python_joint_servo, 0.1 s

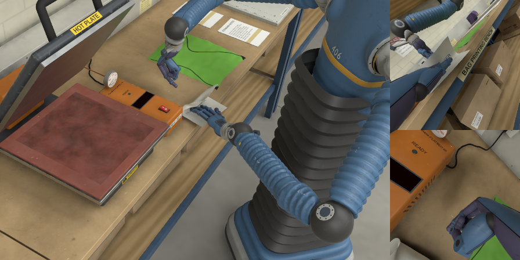R joints 48 57 -57 117 -115 98 -74, 573 -278 914, -32 44 -84, 49 -68 -54, 0, tips 22 47 91, 15 42 142, 6 34 80, -9 32 71. L joints 59 41 -96 121 34 -24 25, 476 -72 810, 10 -35 -93, -25 90 -36, 29, tips 62 -120 84, 27 -160 111, 5 -169 122, -18 -162 112. Torso joints 457. Camera 1074 1242 2157, -27 -68 -68, -95 28 11
right.servo_j([0.846, 0.994, -0.987, 2.041, -1.999, 1.708, -1.290])
right.gripper.move(0.000)
right.move_thumb(0.022, 0.047, 0.091)
right.move_index(0.015, 0.042, 0.142)
right.move_middle(0.006, 0.034, 0.080)
right.move_ring(-0.009, 0.032, 0.071)
left.servo_j([1.029, 0.713, -1.683, 2.110, 0.585, -0.417, 0.441])
left.gripper.move(0.029)
left.move_thumb(0.062, -0.120, 0.084)
left.move_index(0.027, -0.160, 0.111)
left.move_middle(0.005, -0.169, 0.122)
left.move_ring(-0.018, -0.162, 0.112)
torso.move(0.457)

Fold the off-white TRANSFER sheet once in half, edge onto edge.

right.servo_j([0.846, 0.995, -0.987, 2.040, -1.999, 1.707, -1.291])
right.move_middle(0.006, 0.034, 0.081)
right.move_ring(-0.009, 0.031, 0.071)
left.servo_j([1.020, 0.763, -1.690, 2.146, 0.580, -0.405, 0.430])
left.gripper.move(0.031)
left.move_index(0.027, -0.161, 0.110)
left.move_middle(0.004, -0.172, 0.118)
left.move_ring(-0.019, -0.163, 0.112)
